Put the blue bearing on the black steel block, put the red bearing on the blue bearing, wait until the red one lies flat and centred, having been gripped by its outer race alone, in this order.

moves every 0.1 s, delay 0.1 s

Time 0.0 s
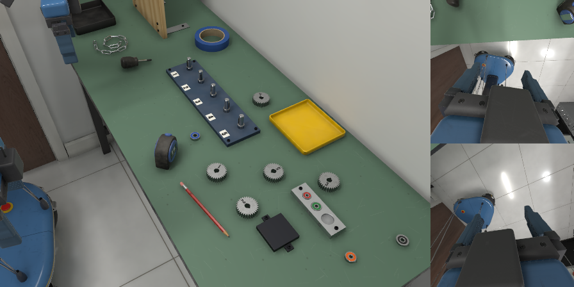C548 R426631336500600500529500404094e355597363 L422629444500600500529500404094e346588463

hold
B501499501
B504497504
R500500500 B508495507
B512492510
B516489514
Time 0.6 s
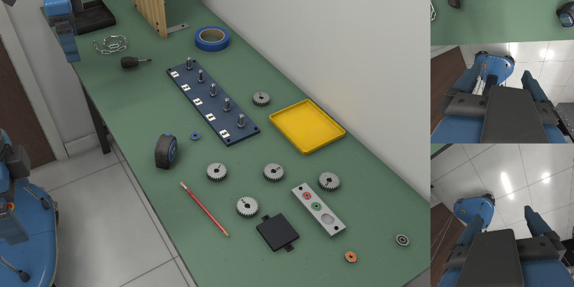C548 R430631337500600500531500405094e358597363 L424629445500600500531500405094e348588463

B520486517
B524484520
B526483523
B529481525
B531480527
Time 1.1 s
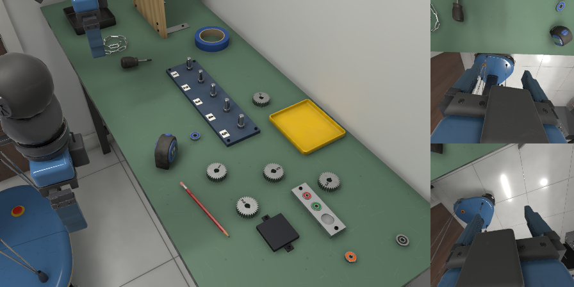C548 R450632343500600500538500407094e375597363 L436629450500600500538500407094e358588462

B534478529
B535477531
B536476532
B537476532
B537476532
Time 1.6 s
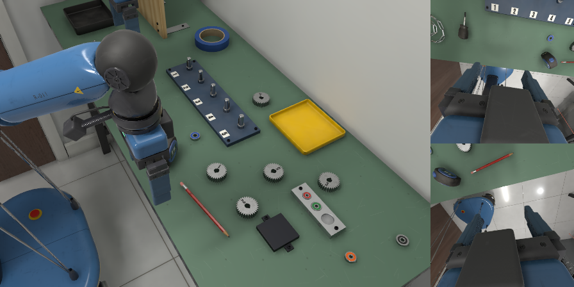C548 R480632355500600500548500412094e402597367 L454630460500600500548500412094e374588463

B537477532
B536477531
B535477530
B533478529
B531480527
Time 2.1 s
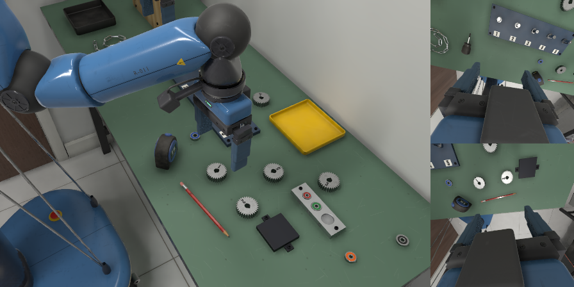C548 R510632372500600500559500419094e431597374 L471630473500600500558500419094e391588466

B528481525
B526483523
B523485520
B519487517
B515489514
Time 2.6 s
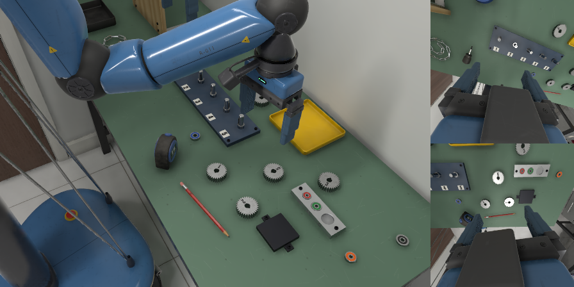C548 R530632386500600500565500424094e452597382 L482630483500600500565500424094e404588470

B512492510
B508495506
B503498503
hold
hold
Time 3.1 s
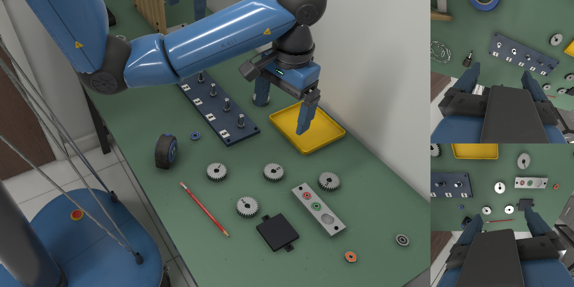C548 R536632391500600500568500426094e460597385 L486630487500600500568500426094e408588471

hold
hold
L501500500
hold
hold
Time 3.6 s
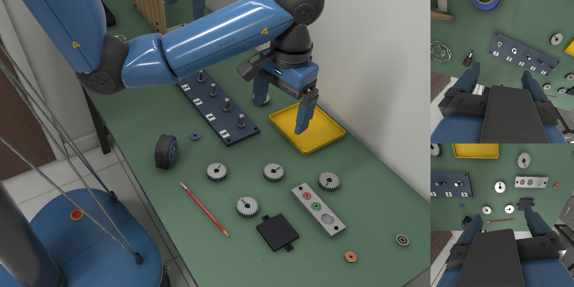C548 R535632391500600500568500426094e459597385 L485629487500600500568500426094e408588471

hold
R489506507500505500500
R479514516500510500460
R471520523500514500460
R467523527500517500460
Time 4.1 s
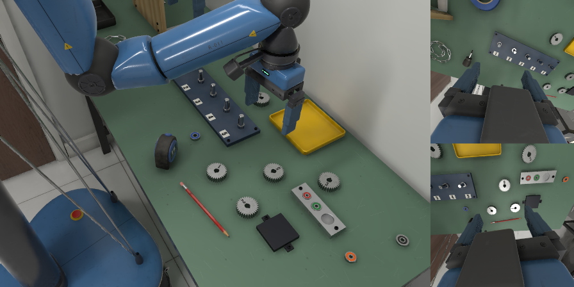C548 R529636396500600500560500420094e455598385 L485629486500600500568500426094e408588471

R464526528500518500500
R463526528501518500460
R463525528501518500472
R464525528501518500500
R465527527501518500500
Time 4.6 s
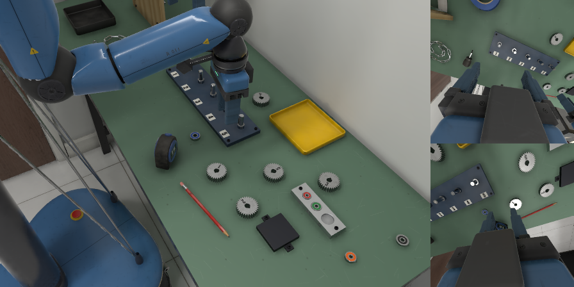C548 R509650411500600499529500404036e436600383 L485629487500600500568500426094e408588471

R467530526500518500500
R470534524500518500500
R474536521501516500500
R482532514501510500500
R490525508501504500500
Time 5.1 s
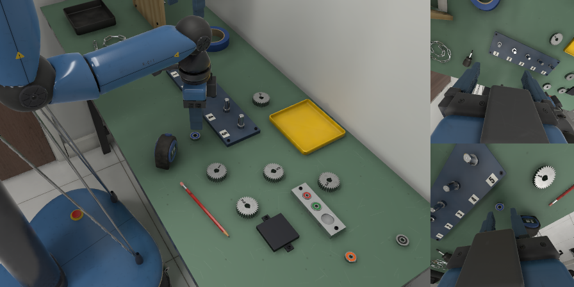C548 R492668423500600499497499400036e428600377 L485629487500600500568500426094e408588471

R496514503
R499504501
hold
hold
R501506500
R502513500
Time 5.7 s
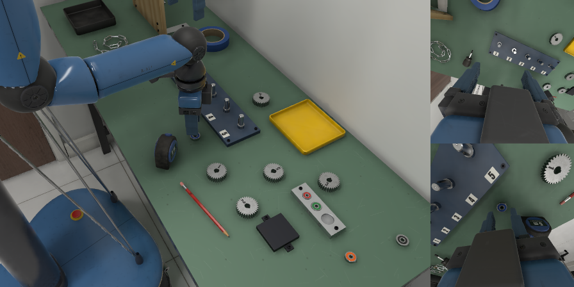C548 R491673425500600500495500400036e428600377 L485629487500600500568500426094e408588471

R503516501
R502515501
R500512500
R499508500
R500504500
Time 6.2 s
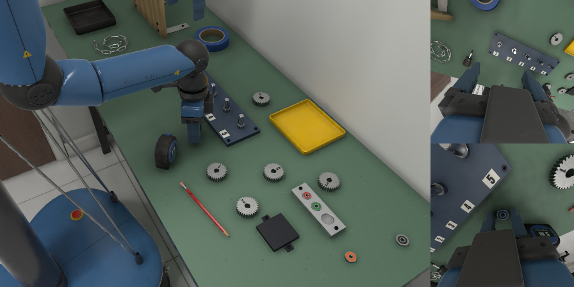C548 R491681425500600500495500400036e431600379 L485629487500600500568500426094e408588471

hold
hold
R500499500500501500494
hold
hold
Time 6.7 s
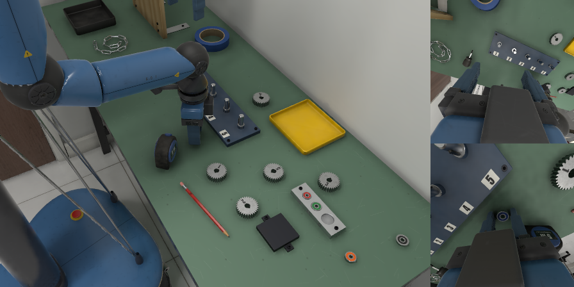C548 R492682425500600500495500400036e431600379 L485629487500600500568500426094e408588471

hold
R499500500500500500494
hold
R500500500500500500494
hold
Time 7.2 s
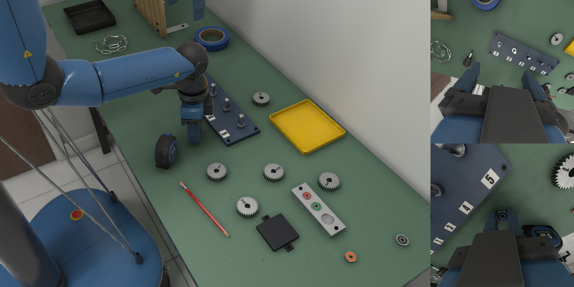C548 R491682425500600500495500400025e431600379 L485629487500600500568500426094e408588471

R500498500
R501488499
R503477495
R509474484500504500500
R516478474500509500500
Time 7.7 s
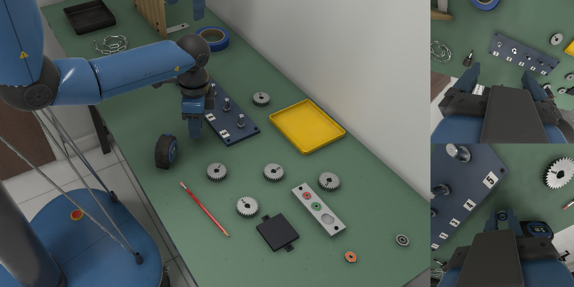C548 R493675423500600500494500400025e429600378 L485629487500600500568500426094e408588471

R521487467500513500500
R523495464499516500500
R524499463499517500500
R524500463499517500500
R524501463499517500500
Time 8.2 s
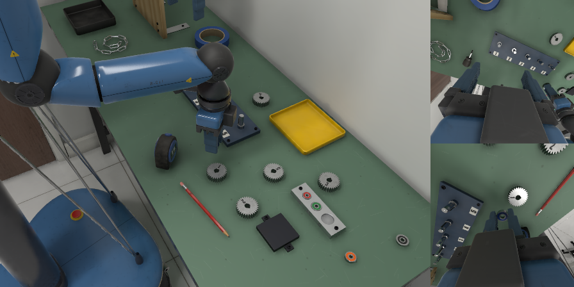C548 R505670405499600501467500406025e429600381 L485629487500600500568500426094e408588471

R524501462499516499500
R524501462499516499500
R524501463499517500500
R524501463499517500500
R524501463499517500500
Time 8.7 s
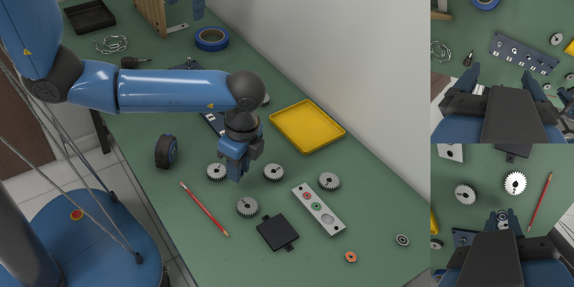C548 R518671384499600500439500421025e438600383 L485629487500600500568500426094e408588471

R524501463500517500500
R524500463500516500500
R523500463499516500500
R522500465499515500500
R518500471499509499500
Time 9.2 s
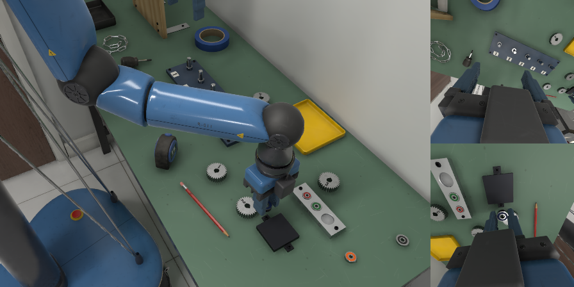C548 R532671364499600500417500444025e453598380 L485629487500600500568500426094e408588471

R513500479
R507499489500501500500
R502499497
hold
hold
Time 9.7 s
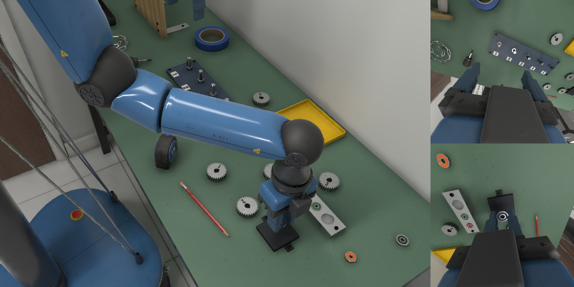C548 R537672357500600500414500449025e461596376 L485629487500600500568500426094e408588471

hold
hold
R500507500
R500514501
R500514501
R500512500
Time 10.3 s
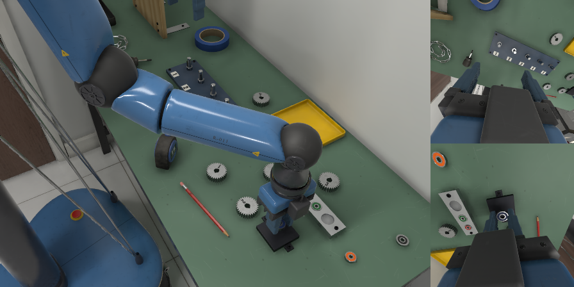C548 R536675357499600500414500449025e462596376 L485629487500600500568500426094e408588471

R500510500
R500507500
hold
hold
hold
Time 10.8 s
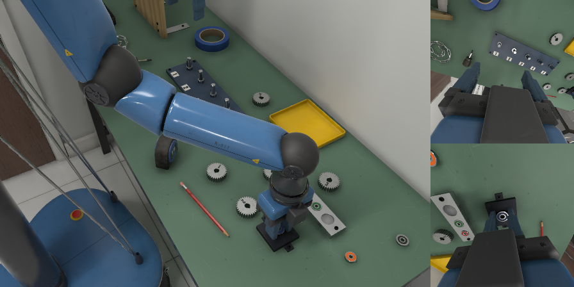C548 R537679357500600500414500449025e463596376 L485629487500600500568500426094e408588471

R500500500500500500514
R500500500500500500509
hold
hold
hold
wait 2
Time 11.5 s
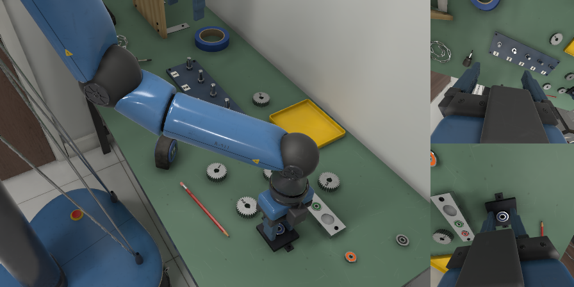C548 R537680357500600500414500449034e463596376 L485629487500600500568500426094e408588471

hold
R500493501
R502481503
R510477511
R522482524
R530490533500500500495
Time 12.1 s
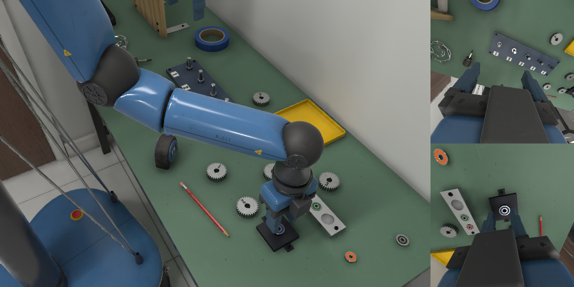C548 R538673359500600500414500449034e463596377 L485629486500600500568500426094e408588471

R531498536
R528502532
R522501525
R513500515
R505500506
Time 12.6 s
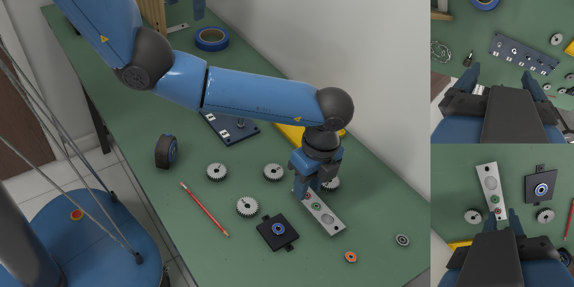C548 R553671377499600500414499449029e477591381 L485630487500600500568500426094e408588471

hold
R499499500
hold
hold
hold
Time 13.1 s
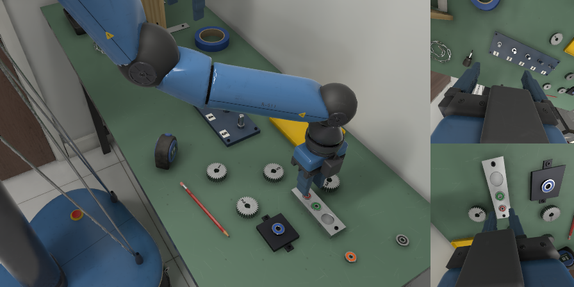C548 R555671378500600500414500449029e478590381 L485629486500600500568500426094e408588471

R499510499
R499519499
R500518499
R501513500
R500508500
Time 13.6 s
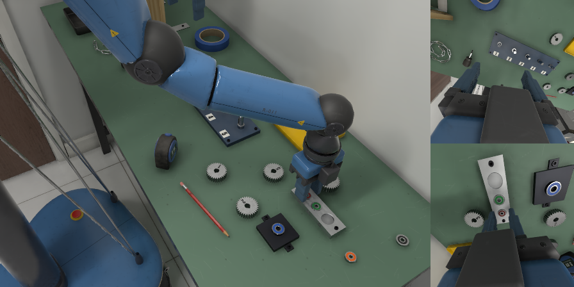C548 R555678378500600500414500449029e481588381 L485629487500600500568500426094e408588471

hold
hold
hold
R500502500500500500494
hold
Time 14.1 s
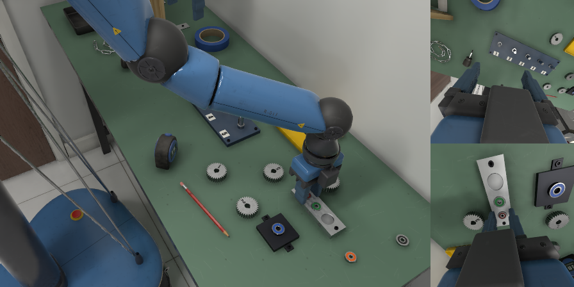C548 R555679378500600500414500449029e482588381 L485629487500600500568500426094e408588471

hold
hold
R500502500500500500494
hold
R500502500500500500494
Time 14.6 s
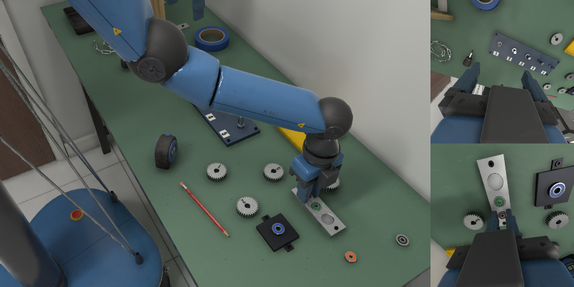C548 R555679378500600500414500449019e482588381 L485629487500600500568500426094e408588471

hold
hold
R499499500
R499494500
R499485499
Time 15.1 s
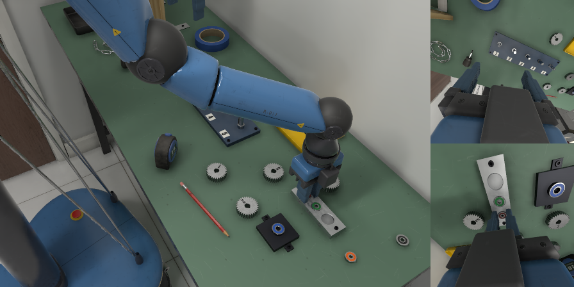C548 R555679378500600500414500449018e482588381 L485629487500600500568500426094e408588471

R496478496
R487478486
R478483476
R473491469
R471498467
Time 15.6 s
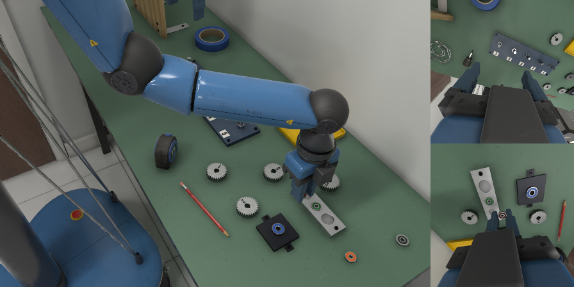C548 R548669370500600500414500449018e472593380 L485629487500600500568500426094e408588471

R473505469
R477510474
R485513484
R494513493
R498509498
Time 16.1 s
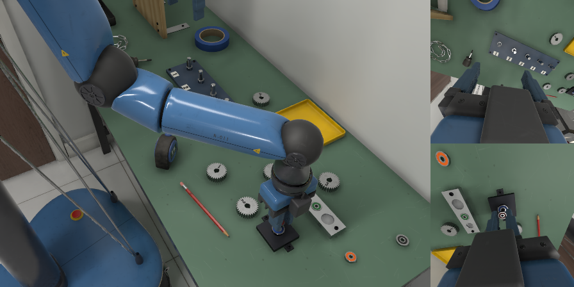C548 R537674357500600500414500449018e462596376 L485629487500600500568500426094e408588471

hold
hold
hold
R500502500
R500505501
R500505501
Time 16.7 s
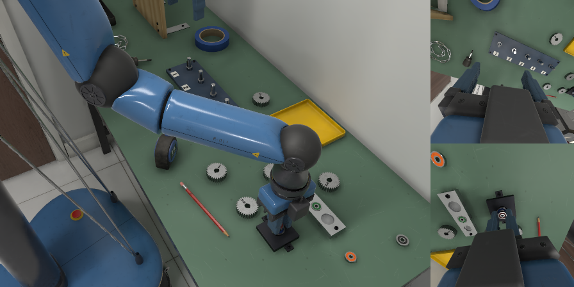C548 R537675357500600500414500449018e462596376 L485629487500600500568500426094e408588471

R500503500
R500502500
hold
hold
R500500500500500500514
R500500500500500500511
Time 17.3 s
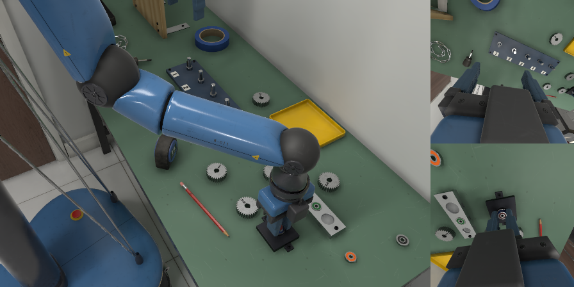C548 R537677357500600500414500449018e462596376 L485629487500600500568500426094e408588471

hold
hold
R500497499
R500487499
R499476500
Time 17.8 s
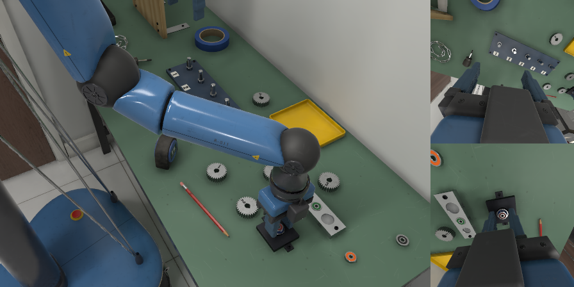C548 R537677357500600500414500449029e462596376 L485629487500600500568500426094e408588471

R499464501
R500457500
R500462500
R500473500
R500486500
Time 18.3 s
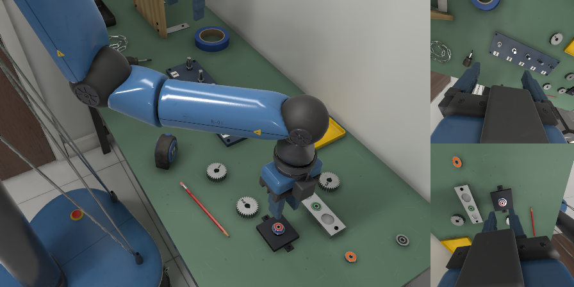C548 R537658357500600500414500449029e459597377 L485629487500600500568500426094e408588471

R500495500
hold
hold
hold
hold
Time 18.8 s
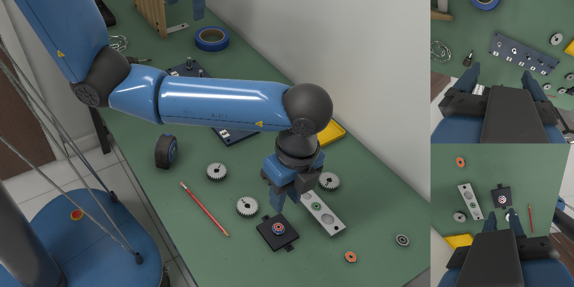C548 R537655357500600500414500449029e459597377 L485629487500600500568500426094e408588471

hold
hold
hold
hold
hold
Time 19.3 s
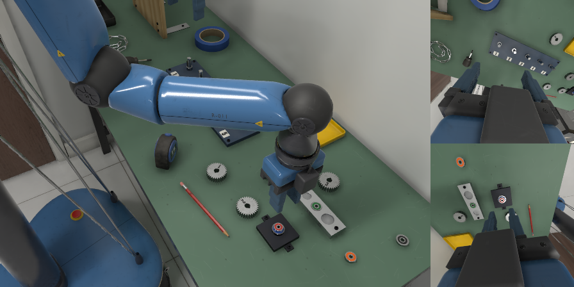C548 R537655357500600500414500449029e459597377 L485629487500600500568500426094e408588471

hold
hold
hold
hold
hold
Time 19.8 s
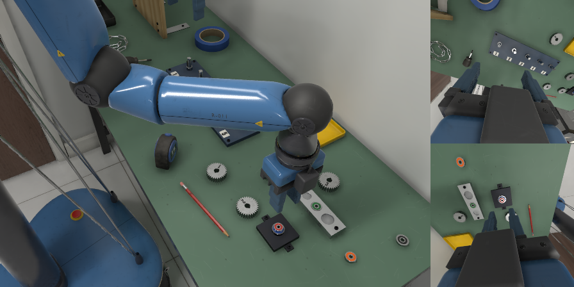C548 R537655357500600500414500449029e459597377 L485629487500600500568500426094e408588471

hold
hold
hold
hold
hold
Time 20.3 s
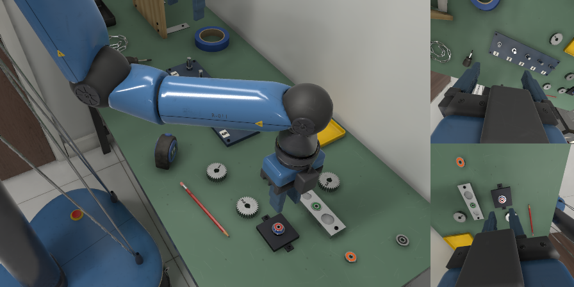C548 R537655357500600500414500449029e459597377 L485629487500600500568500426094e408588471

hold
hold
hold
hold
hold
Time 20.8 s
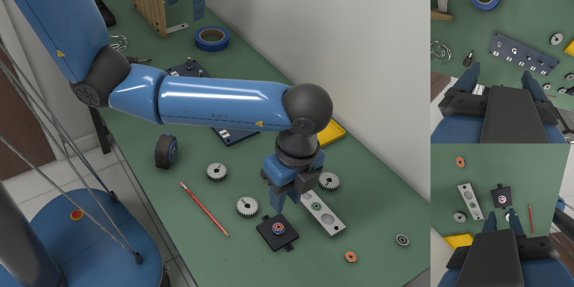C548 R537655357500600500414500449029e459597377 L485629487500600500568500426094e408588471

done
